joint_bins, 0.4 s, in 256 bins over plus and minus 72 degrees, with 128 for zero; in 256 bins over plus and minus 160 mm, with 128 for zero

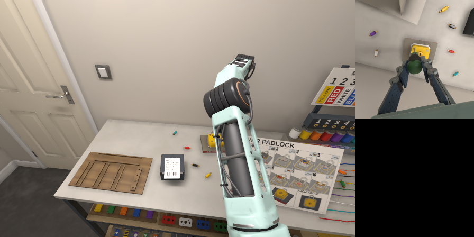R joints -16 62 -51 51 44 82 126, 686 -35 249, 0 1 -100, -53 85 1, 31. Torso joints 446. Base. Camera 4 146 773, 77 10 -63, 13 -99 0

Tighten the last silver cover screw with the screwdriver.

130 125 130 125 124 132 113 0 128 128 128 128
